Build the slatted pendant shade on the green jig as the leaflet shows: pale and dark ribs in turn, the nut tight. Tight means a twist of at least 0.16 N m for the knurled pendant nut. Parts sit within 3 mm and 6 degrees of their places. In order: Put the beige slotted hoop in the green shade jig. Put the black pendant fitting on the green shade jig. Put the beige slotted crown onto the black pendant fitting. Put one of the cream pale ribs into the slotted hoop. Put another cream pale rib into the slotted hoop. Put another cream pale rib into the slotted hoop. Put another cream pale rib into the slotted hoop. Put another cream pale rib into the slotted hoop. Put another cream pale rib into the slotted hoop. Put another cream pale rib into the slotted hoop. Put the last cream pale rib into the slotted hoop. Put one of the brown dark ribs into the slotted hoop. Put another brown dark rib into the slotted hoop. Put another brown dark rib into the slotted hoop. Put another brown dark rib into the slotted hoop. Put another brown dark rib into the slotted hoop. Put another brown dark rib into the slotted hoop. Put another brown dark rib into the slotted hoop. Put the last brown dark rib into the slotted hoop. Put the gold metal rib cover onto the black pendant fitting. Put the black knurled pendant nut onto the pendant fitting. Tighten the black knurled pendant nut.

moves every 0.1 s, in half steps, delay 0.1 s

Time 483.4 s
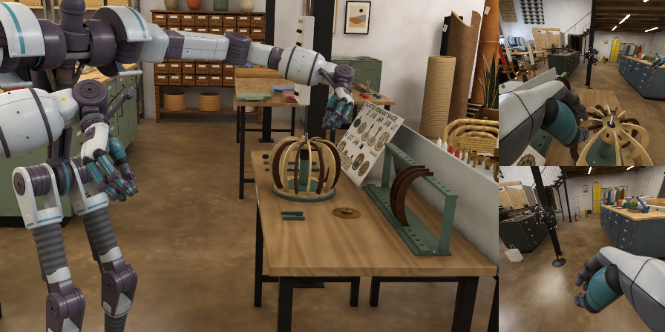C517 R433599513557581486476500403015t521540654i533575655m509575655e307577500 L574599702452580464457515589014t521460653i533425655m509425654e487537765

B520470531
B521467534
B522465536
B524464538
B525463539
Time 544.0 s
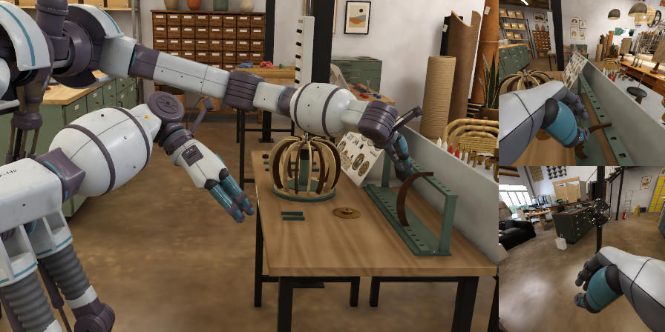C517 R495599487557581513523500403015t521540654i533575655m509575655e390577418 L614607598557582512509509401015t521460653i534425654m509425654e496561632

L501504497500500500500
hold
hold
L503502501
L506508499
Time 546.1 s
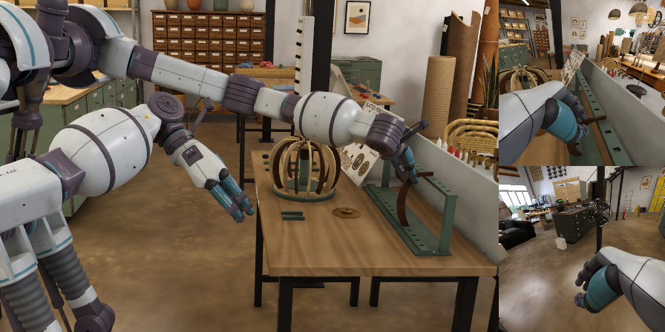C517 R495599487557581513523500403015t521540654i533575655m509575655e390577418 L619615597557581513510509401003t522453653i531429654m507431654e496562623

Lt501493498i499504500m499507497
Lt501491498i500504500
Lt501490497m500507496
Lt500489497i500507498m501507496
Li500508497
Lt500489496
hold
L500498500
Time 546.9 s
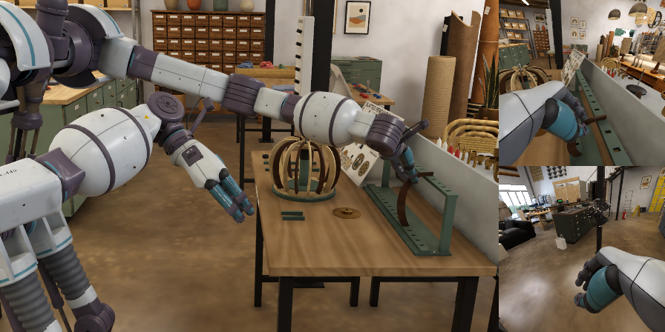C517 R495599487557581513523500403015t521540654i533575655m509575655e390577418 L620615597557581513510509401000t522453653i530432654m505433653e496563623

L500496500
L500490500
L500484500
L500480500
L500482500
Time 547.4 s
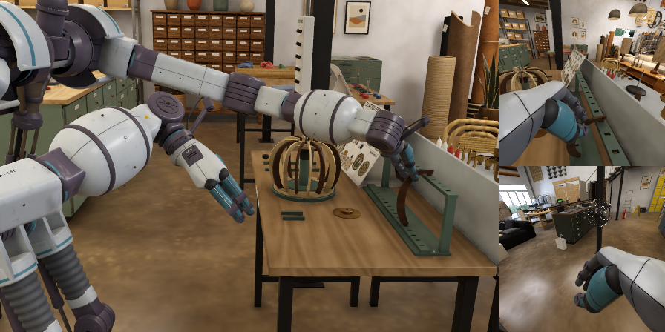C517 R495599487557581513523500403015t521540654i533575655m509575655e390577418 L620613597557581513510509401000t522453653i530432654m506433653e496562623

L500488500
L500492500
hold
hold
hold
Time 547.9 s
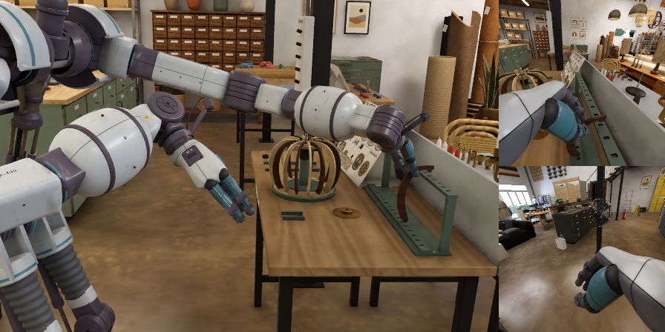C517 R495599487557581513523500403015t521540654i533575655m509575655e390577418 L620610598557581513510509401000t522453653i530432654m506433653e496561624

L497488499500502500500
L496470500e505484522
L490440503500504500500e505472536
L487420505498506501500e505468545
L486402503498506501500e505462545
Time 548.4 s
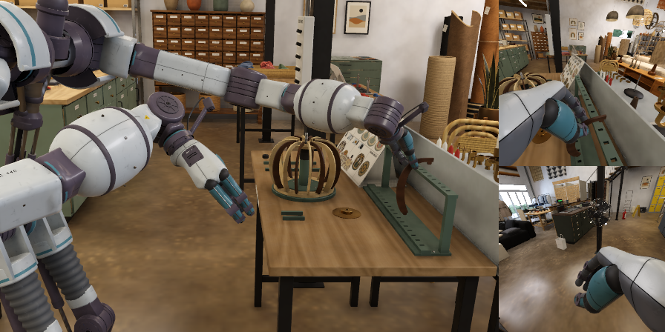C517 R495599487557581514523500403015t521540654i533575655m509575655e390577418 L618599598557581511507509401000t522453653i530432654m506433653e497556631

L484404504500506500500e506462542
L484404504500506500500e504460538
L484400504498506501500e503458537
L479408511498506501500e501462540
L472422519500506500500e497472549
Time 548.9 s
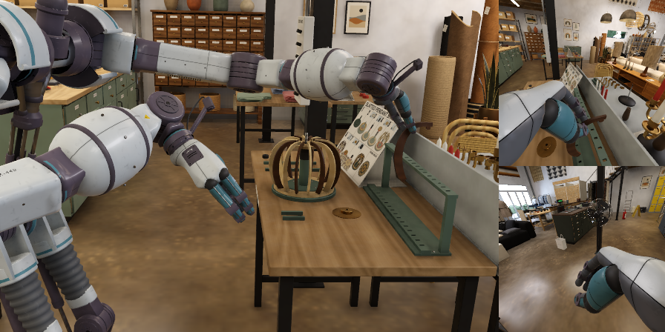C517 R495599487557581514523500403015t521540654i533575655m509575655e389577418 L614575598558581508502508400000t522453653i530432654m506433653e498548640

L465432532500506500500e492478563
L457446543498506501500e487486575
L448464556499506503500e480496587
L441474565500506500500e471500596
L435488575500506500500e462506604
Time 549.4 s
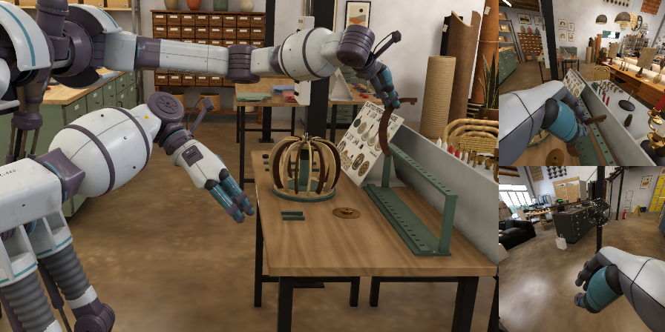C517 R495599487557581514523500403015t521540654i533575655m509575655e390577418 L602561609558581505497508400000t522453653i530432654m506433653e495543658

L428496583498506501500e454508610
L425500585499506503500e447506609
L425504585499506503500e443506607
L427500584498506501500e437500603
L427504584499506503500e430500600
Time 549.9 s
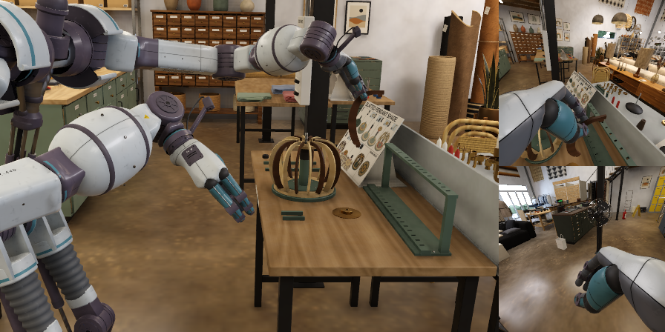C517 R495599487557581514523500403015t521540654i533575655m509575655e389577418 L584560630559581501491508401000t522453653i530432654m506433653e483544686

L427498586498506501500e424494596
L426502586499506503500e419490595
L423504586499506503500e415488592
L425500585498506501500e409482589
L427502584498506501500e401478583
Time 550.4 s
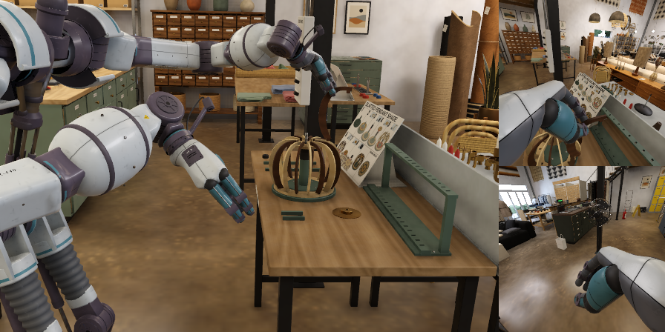C517 R495599487557581514523500403015t521540654i533575655m509575655e389577418 L564560652559581497485507401000t522453653i530432654m506433653e462543712

L427498584498506501500e396470577
L425500585499506503500e390464574
L425504585499506503500
L426500582498506501500
L427500581500506500500
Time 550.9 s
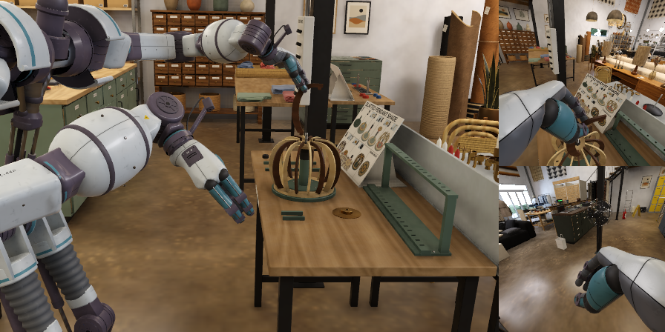C517 R495599487557581514523500403015t521540654i533575655m509575655e390577418 L544561674558581493480506402000t522453653i530432654m506434653e434535733

L434508576500506500500
L440514567498506501500
L452524555498506501500
L464536544499508503500
L478548532498508501500
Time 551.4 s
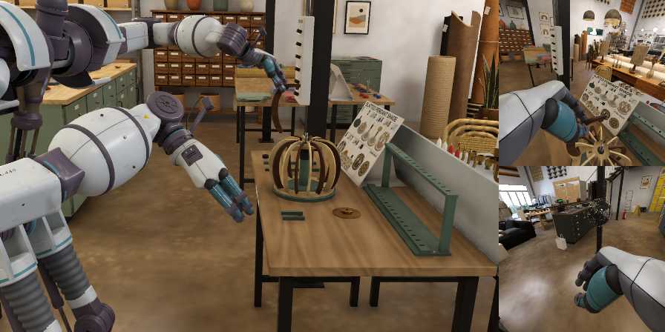C517 R494599487557581514523500403015t521540654i533575655m509575655e390577418 L528566692558581489473506404000t522453653i530432654m506434652e400521743

L487556523498506501500
L497566511500506500500
L505572502500506500500
L510578497498506501500
L510578497498506501500
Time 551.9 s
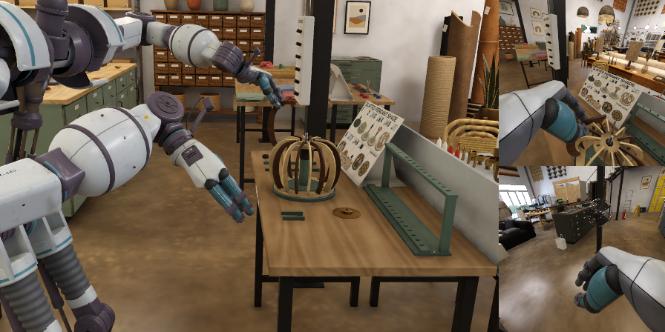C517 R495599487557581513523500403015t521540654i533575655m509575655e390577418 L527581695557581486468506405000t522453653i530432654m506434652e397519744

L510576497500506500500
L508576498500506500500
L508574498499506498500
L508570498499506498500
L505552497
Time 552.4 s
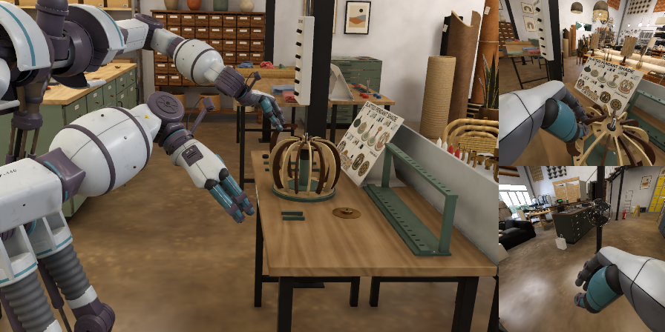C517 R495599487557581513523500403015t521540654i533575655m509575655e390577418 L530601694556581482463505407000t522453653i530432654m506434652e402522743

L504532498500502500500
hold
L500504500
hold
hold
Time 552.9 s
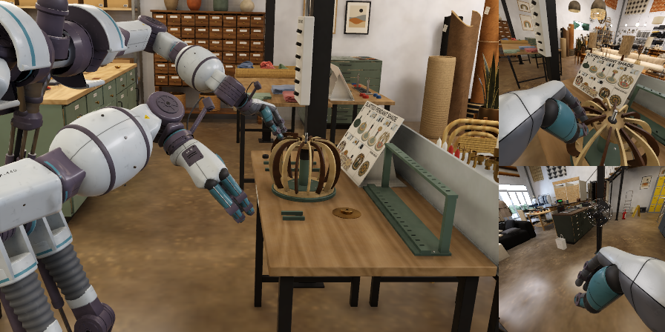C517 R495599487557581513523500403015t521540654i533575655m509575655e390577418 L531607694556581481461505408000t522453653i530432654m506434652e405524743

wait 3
L498504501
L499506503
L499510503
L499510503500502500500
L499508503
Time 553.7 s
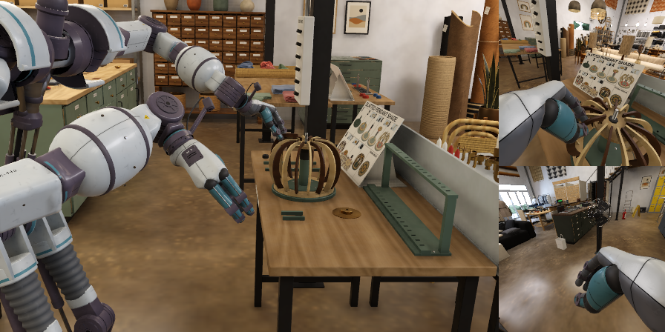C517 R495599487557581513523500403015t521540654i533575655m509575655e390577418 L530609694556581481461505408000t522453653i530432654m506434652e405524743

hold
hold
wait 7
L502502499
L503502501499502498500
hold
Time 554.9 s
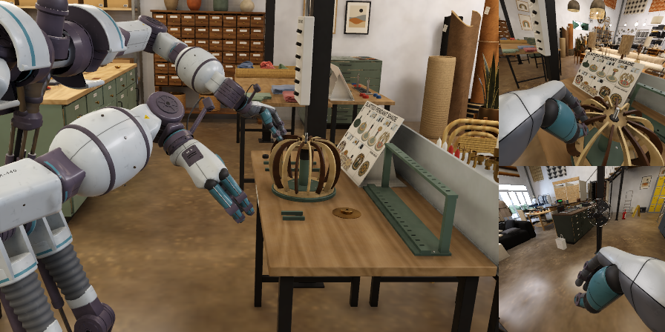C517 R495599487557581513523500403015t521540654i533575655m509575655e390577418 L530610694555581480460505408000t522453653i530432654m506434652e405524743

hold
hold
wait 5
L500502500
hold
L500504500
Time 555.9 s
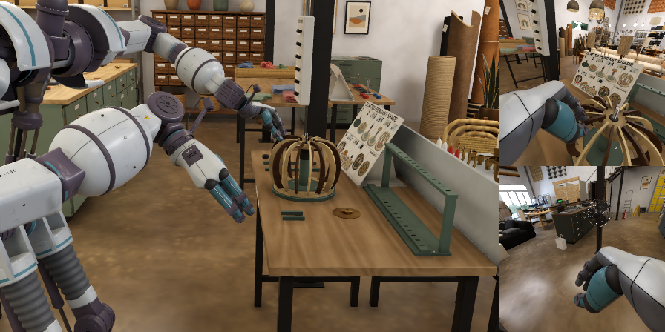C517 R495599487557581513523500403015t521540654i533575655m509575655e390577418 L531610694556580480460505409000t522453653i530432654m506434652e405524743

L500504500
L500504500
L500504500
hold
L500504500
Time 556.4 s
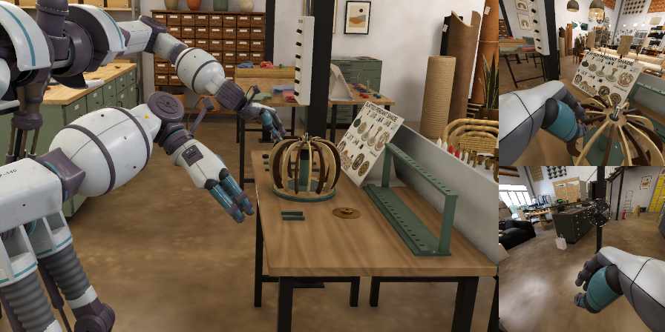C517 R495599487557581513523500403015t521540654i533575655m509575655e390577418 L531611694556580480460505409000t522453653i530432654m506434652e405524743

hold
L500506500
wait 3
L500504500
L500502500
L502498499
L503496501
L500496500
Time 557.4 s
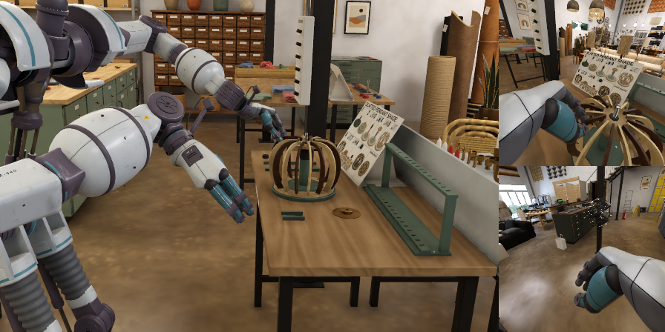C517 R495599487557581513523500403015t521540654i533575655m509575655e390577418 L531611694556580480460505409000t522453653i530432654m506434652e405524743

L500496500
hold
L500498500
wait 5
L500502500
hold
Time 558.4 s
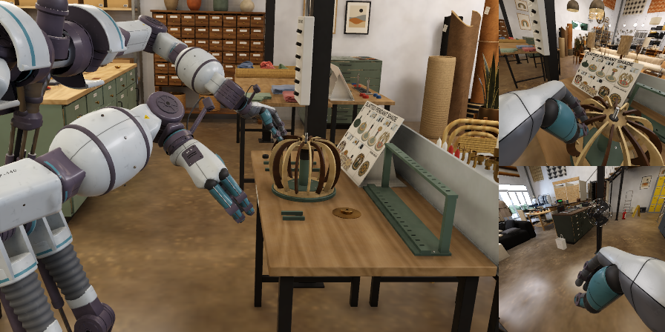C517 R495599487557581513523500403015t521540654i533575655m509575655e390577418 L531610694556580480460505409000t522453653i530432654m506434652e405524743

L500504500
hold
L500504500
hold
L500504500
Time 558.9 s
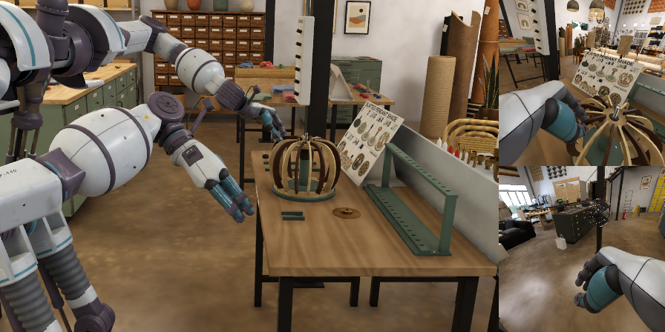C517 R495599487557581513523500403015t521540654i533575655m509575655e390577418 L531611694556580480460505409000t522453653i530432654m506434652e405524743

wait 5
L500500500
L500498500
L500494500
hold
L500496500
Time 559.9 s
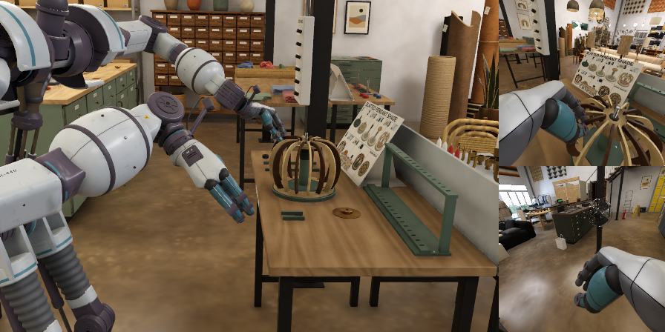C517 R495599487557581513523500403015t521540654i533575655m509575655e390577418 L531611694556580480460505409000t522453653i530432654m506434652e405524743

L500498500
hold
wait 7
L500500500499500498500
Le496504502
Re500500500
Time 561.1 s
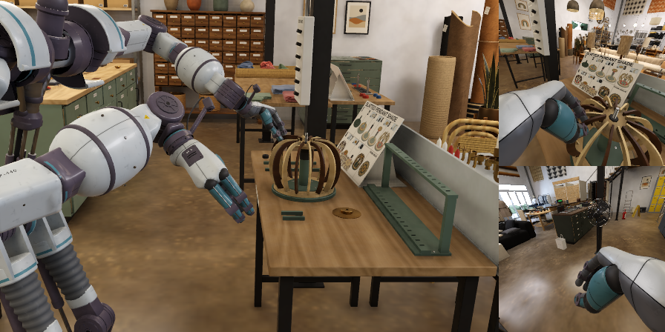C517 R495599487557581513523500403015t521540654i533575655m509575655e390577418 L531610694556580479460505409000t522453653i530432654m506434652e404524743

hold
hold
hold
hold
hold
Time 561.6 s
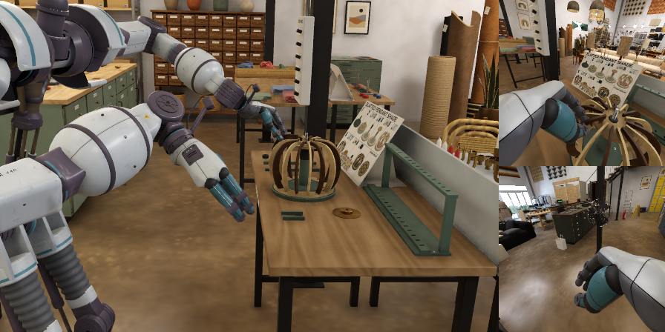C517 R495599487557581513523500403015t521540654i533575655m509575655e390577418 L531610694557580479460505409000t522453653i530432654m506434652e404525743

hold
hold
L498502501
L498502501501498502500
L497502499
hold
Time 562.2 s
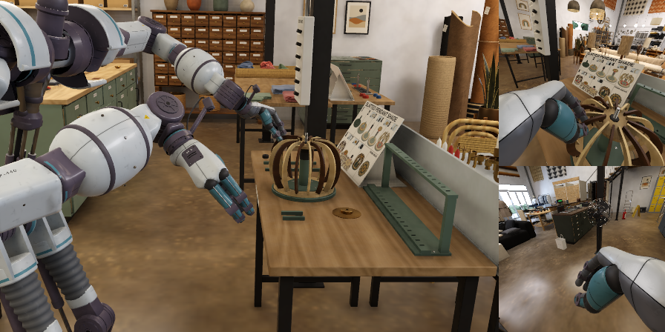C517 R495599487557581513523500403015t521540654i533575655m509575655e390577418 L530610694556580480460505408000t522453653i530432654m506434652e404525743

hold
L500502500
hold
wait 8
L503500501
hold
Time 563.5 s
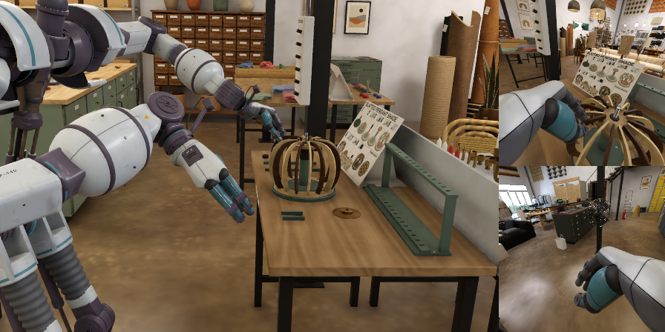C517 R495599487557581513523500403015t521540654i533575655m509575655e390577418 L530611694556580480460505408000t522453653i530432654m506434652e404525743

L500502500
hold
L500504500
hold
L500504500
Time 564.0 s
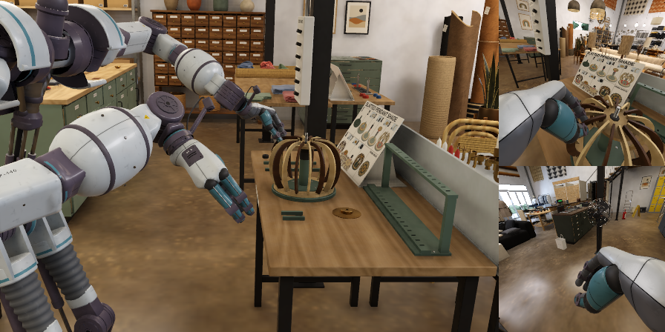C517 R495599487557581513523500403015t521540654i533575655m509575655e390577418 L530611694556580480460505408000t522453653i530432654m506434652e405526743

hold
hold
hold
L500502500
L500504500
L500508500
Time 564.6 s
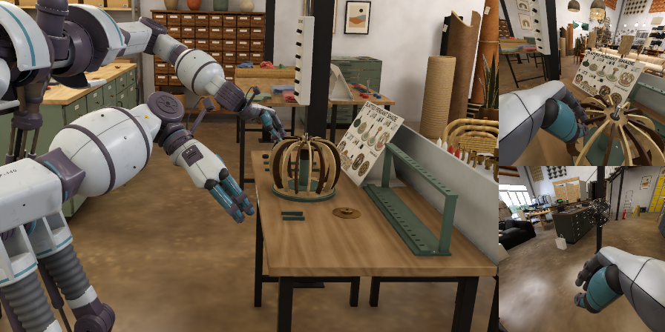C517 R495599487557581513523500403015t521540654i533575655m509575655e390577418 L530612694556580480460505408000t522453653i530432654m506434652e405526743

L500508500
hold
L500502500
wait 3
Lt499498500i500503499m500501500
Lt499500500i500501500m500501500
L499500498t500500499i500499500m500499500
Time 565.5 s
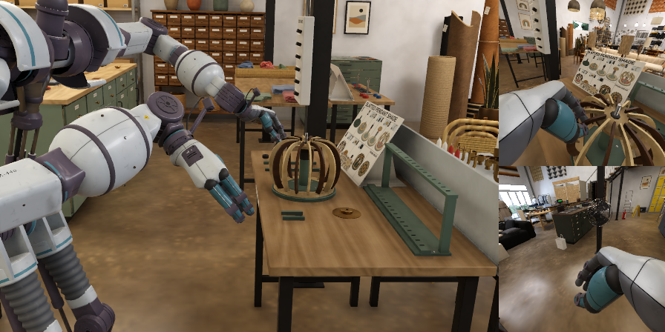C517 R495599487557581513523500403015t521540654i533575655m509575655e390577418 L530613694556580480460505408001t522454654i531432654m506433653e405526743

Lt500500499
Li500499500m500498500
Lt500501500i500499500
Lt500504500i499496500m499496500
Li499495500m499497500
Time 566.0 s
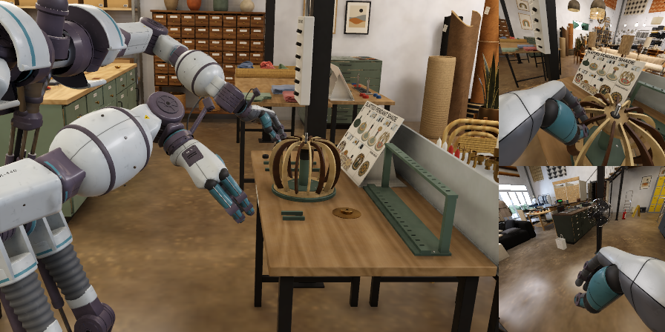C517 R495599487557581513523500403015t521540654i533575655m509575655e390577418 L530613694556580480460505408004t522456653i531430655m505432653e405526743

Lt500503500i500497500m501498500
L498498501i502498500m502498501
L494492501i503499500m502497501
L488482504m502497501
L480470508i502499500m502498501
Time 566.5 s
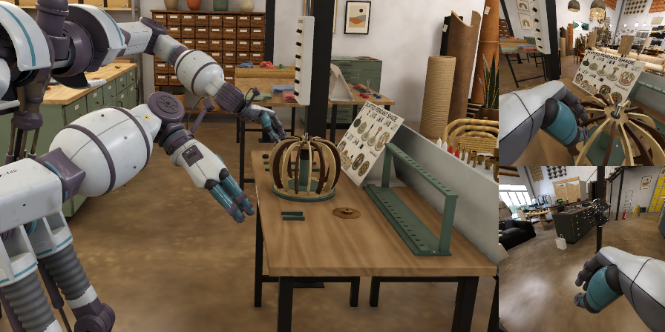C517 R495599487557581513523500403015t521540654i533575655m509575655e390577418 L530612694556580480460505408013t522459653i532426654m507427653e405526743

L477468508
L486480503
hold
hold
hold
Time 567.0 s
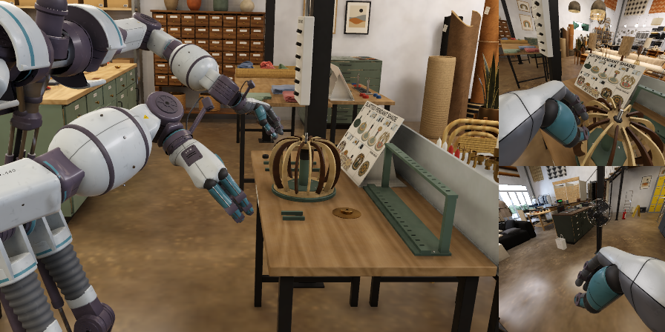C517 R494599487557581513523500403015t521540654i533575655m509575655e390577418 L526607695556580480460505408014t522459653i534425654m509425654e400522744

hold
hold
Lt500504501i500495502m500502498
Lt499518503i498478504m499513486
Lt499536502i493460502m499522464
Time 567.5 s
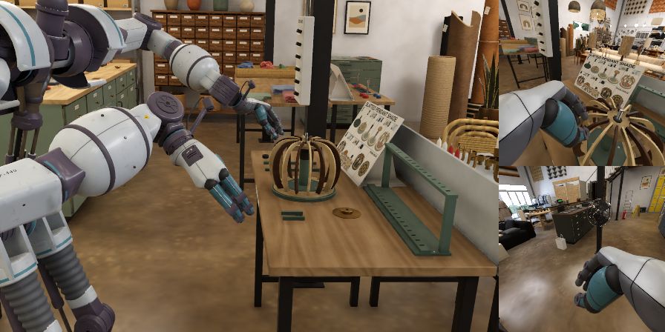C517 R495599487557581513523500403015t521540654i533575655m509575655e390577418 L526607695556580480460505408018t521462654i534421656m509427653e400522744

Lt500545498i489456496m499517453
Lt501536496i491470494m501505458
Li495486496m501499476
hold
hold
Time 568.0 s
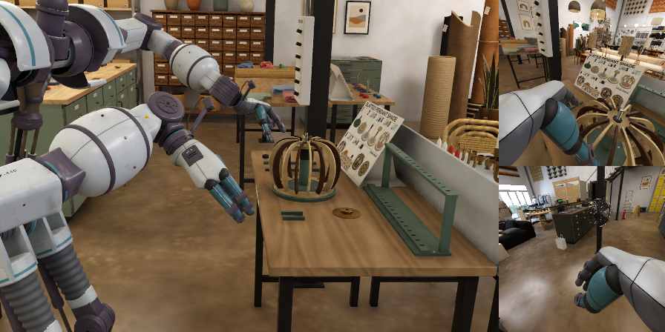C517 R495599487557581513523500403015t521540654i533575655m509575655e390577418 L526607695556580480460505408084t522513652i522371653m508446594e400522744

L500452500i499500500
L500404500
L498384501
L497396499
L500420500m500499500
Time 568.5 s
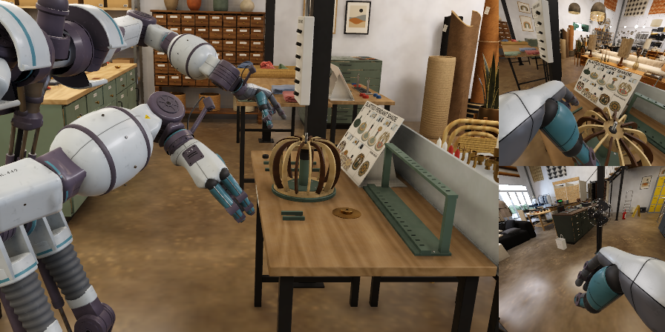C517 R495599487557581513523500403015t521540654i533575655m509575655e390577418 L526591696556580480461505408085t522514652i521371653m508446593e394518744

L503448501
L504476503
hold
L500500500
hold
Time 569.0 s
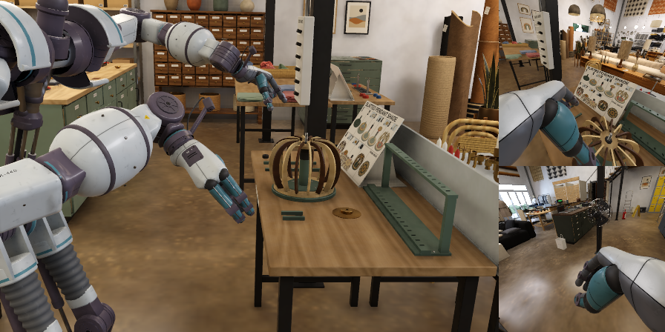C517 R495599487557581513523500403015t521540654i533575655m509575655e390577418 L526579696556580480460505408085t522514652i521371653m508445593e391516744

hold
L502502499
L505504497499500503500
L512510496e513516502
L518514495499500503500e519522501
L523516492498502505500e527522499
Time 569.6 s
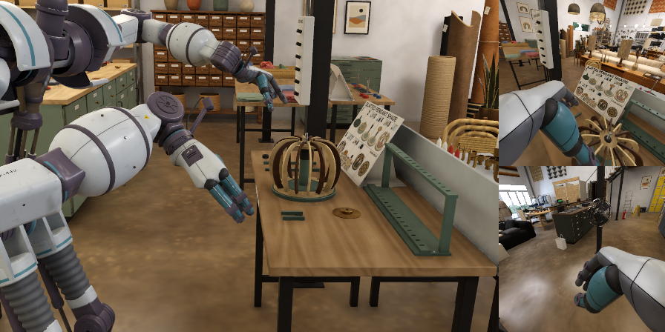C517 R495599487557581513523500403015t521540654i533575655m509575655e390577418 L527580695555581480460504408085t522514652i521371653m508445593e392517744

L526526489497502508500e535524498
L534522487499502507500e540528495
Re502506499 L540528481498504510500
L543532475498504510500
L550518471499504507500
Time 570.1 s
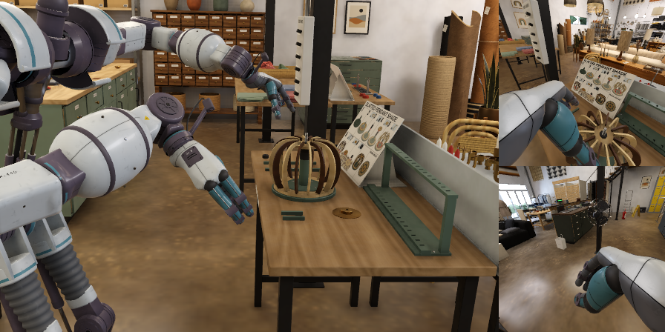C517 R494600487556582513523500403015t521540654i533575655m509575655e390578418 L534587692548584477458499409085t522514652i521371653m508445593e403524743

L549538465500506513500
L556528460500508513500
L559524453500510513500e578526477
L561524448502510512500
L569518439503512514500
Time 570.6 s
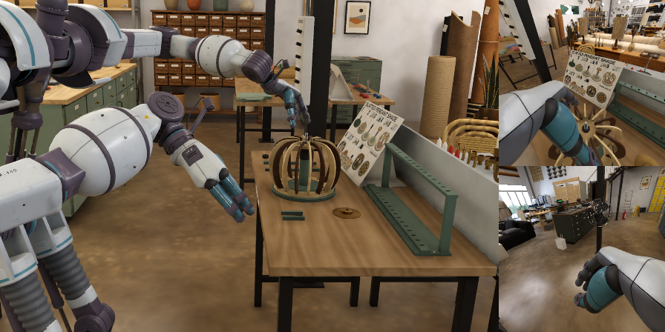C517 R495599487557581513523500403015t521540654i533575655m509575655e390577418 L549594682537589474453494412085t522514652i521371653m508445593e424533737

L568516432504512516500e598508455
L560512434506512515500e590502453
L558502434507510512500e587494450
L554500435507508512500e585490446
L551498437507506514500e583486443
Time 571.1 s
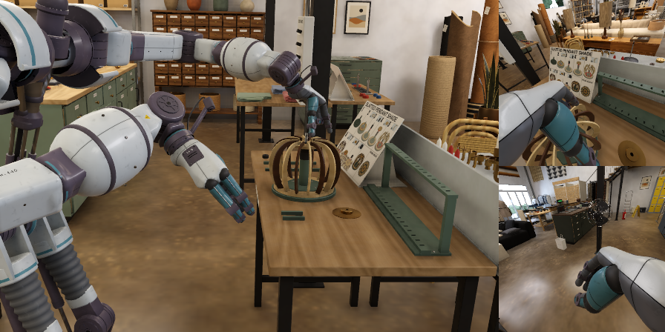C517 R495599487557581513523500403015t521540654i533575655m509575655e390577418 L564597665523594474445490417085t522514652i521371653m508445593e444533727

L546494437509504513500e579484440
L541490440511502512500e574478439
L534490444511500512500e570476436
L529486448513498511500e562474438
L526484455512496510500e558474438
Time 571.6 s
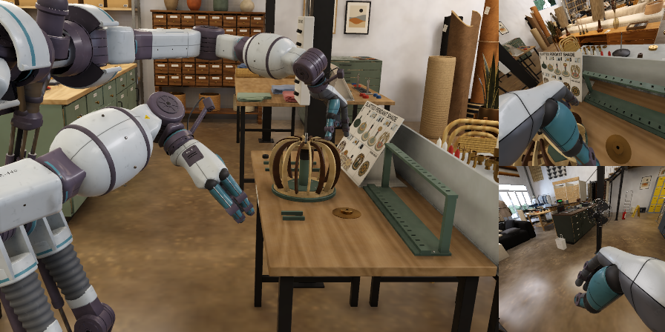C517 R495599487557581513523500403015t521540654i533575655m509575655e390577418 L576596648509598482444490418085t522514652i521371653m508445593e468527708

L521482458512494510500e553472438
L518480461513492507500e546472442
L515480465513494507500e541472445
L514480470512494505500e533476451
L511478474511494503500e527478457
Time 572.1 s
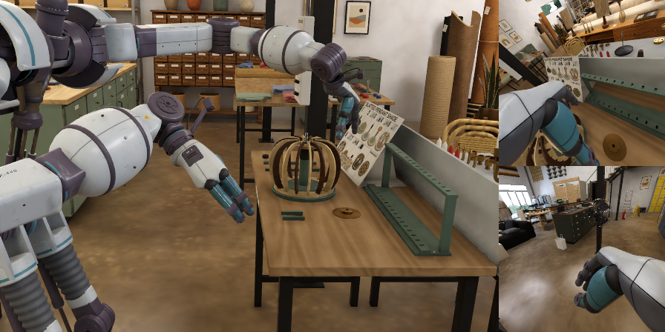C517 R495599487557581513523500403015t521540654i533575655m509575655e390577418 L580591638502600493449495414085t522514652i521371653m508445593e479520693

L509482477509494504500e524480460
L507486483506496503500e518484470
L505488488505498502500e513488477
L504488491504498500500
hold
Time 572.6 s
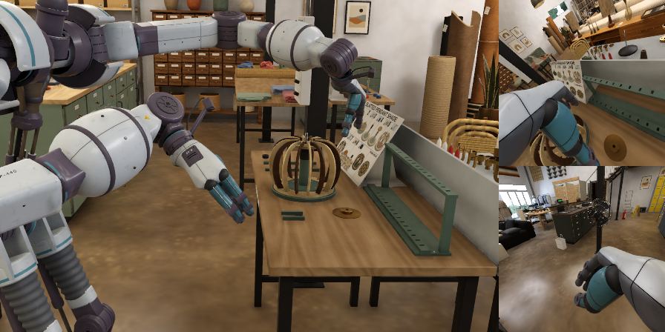C517 R495599487557581513523500403015t521540654i533575655m509575655e390577418 L582587634500600499453499412085t522514652i521371653m508445593e483517687

hold
hold
hold
hold
L500510500t500494502i500502501
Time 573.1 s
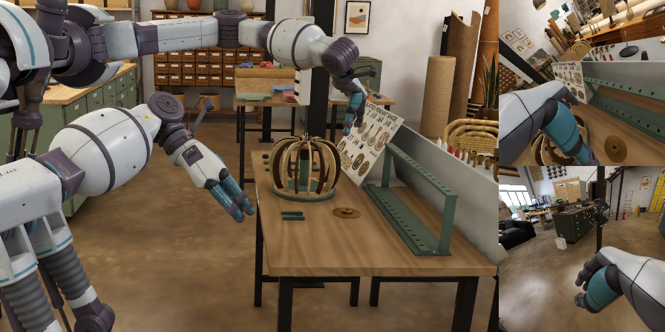C517 R495599487557581513523500403015t521540654i533575655m509575655e389577418 L582586634500600500453500412085t522514652i521371653m508445593e483516685

L500524500t500490502i500505502
L500550500501500502500t500488501i500508502
L500568500t500489500i500510501e506526495
L500584500t500491499i500509499e506532495
L502584499t500491500i500507499e507532492
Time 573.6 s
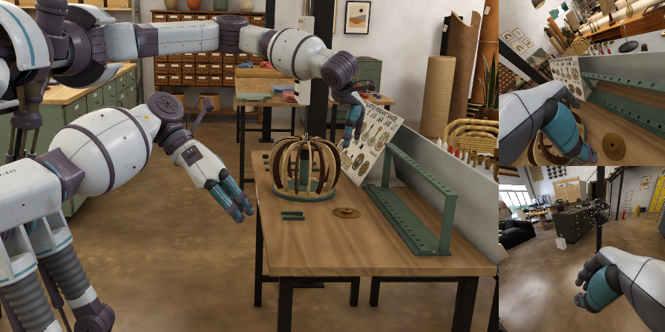C517 R495599487557581513523500403015t521540654i533575655m509575655e390577418 L582600634499600500453500412062t522497653i522385655m508445593e485522684

L500586500t500491499i500507499e506534490
L498586501t500491496i500508500e506536490
L498588501t501490489i500510496e506538490
L499590498t502489483i501510490e507540487
L500586500i502509485e506540486
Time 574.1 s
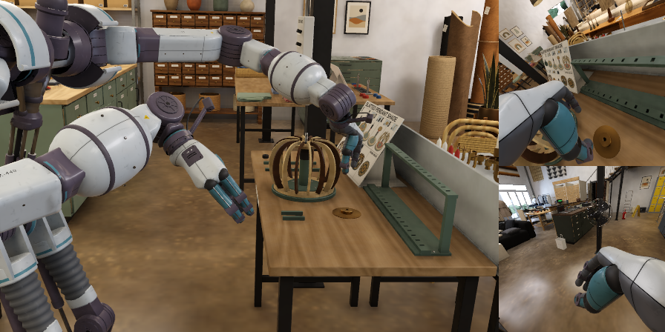C517 R495599487557581513523500403015t521540654i533575655m509575655e390578418 L582623634499600500453500412037t523480642i522400650m508445593e487532681

L500586500t501496491i501503492e505540484
L500584500i501503492e505540484
L499576498t500498498i500501501m500500499e505538484
L500554500t500495498i500504501m500500497e502528487
L500534500t499501500i500501498m500501500e501516493
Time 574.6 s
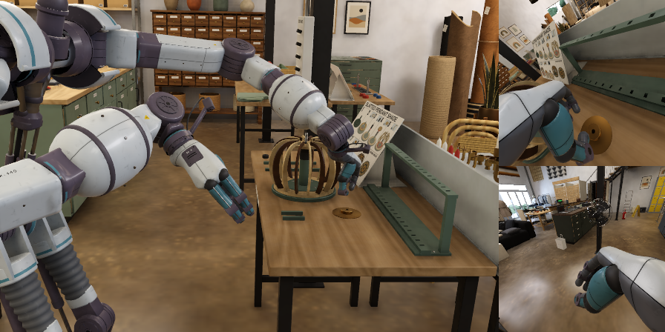C517 R495599487557581513523500403015t521540654i533575655m509575655e390578418 L582643633499600500453500412030t524475633i523406640m508445593e488540677

L500516500t500498502i501505497m500501499
Lt500494501i501508496m500500496
Lt500501499i500499498m500500501
Lt500502500i499498500m500500502
L498502501t500505500i499495499m500500503
